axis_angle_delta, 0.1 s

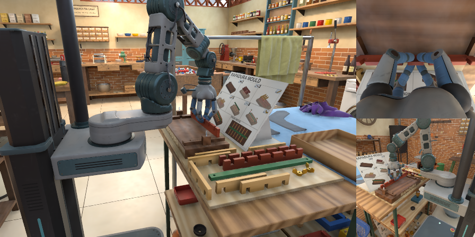R 455 162 873, -2 -3 -100, 67 74 -3, 15, tips 0 -17 156, 17 0 156, 0 16 157, -16 0 156. Base. Camera 123 -736 1187, 22 92 -31, 97 -23 -1

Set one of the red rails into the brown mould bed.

position: 0.0 -0.1 -0.5; rotation: 1.00 0.08 0.00 1.4; gripper: 0.0; thumb: 0.0 1.4 -0.8; index: -2.4 0.0 -1.5; middle: 0.0 -2.5 -1.5; ring: 2.4 0.0 -1.5
base: 0.0 0.0 0.0
